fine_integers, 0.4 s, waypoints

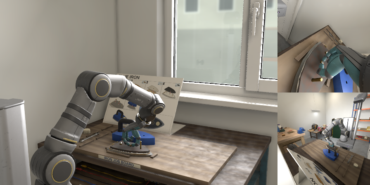R 479 -39 39, -1 1 -100, 13 99 1, 4, tips 14 25 90, 15 47 92, 6 36 62. Base. Camera -578 -574 498, 89 42 -19, 42 -91 -1
47874,-3929,3940,-2084,-31282,-125,410,1445,2488,9050,1541,4704,9203,558,3612,6195,0,0,0

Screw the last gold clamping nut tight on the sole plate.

47889,-3908,3908,-2093,-31281,-118,0,1544,3371,8630,1754,3843,8631,560,3612,5895,6,-11,0
